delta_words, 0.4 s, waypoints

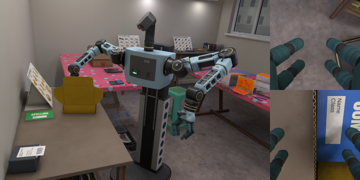R -411 654 1594, 11 99 2, 13 0 -99, 84, tips 19 -50 131, 19 50 131, -19 51 132, -19 -50 132. L 270 578 968, -24 95 -22, -67 0 74, 30, tips 19 23 131, 19 -23 131, -19 -23 131, -19 23 131. Base. Camera 729, 2 34 94, 100 -6 0

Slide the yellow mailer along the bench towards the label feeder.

R down 18 tipaway 0 close 12t500506500i500492500m500491500r500509500 L right 0 tipaway 0 open 1t500501500m500500500 B500500500
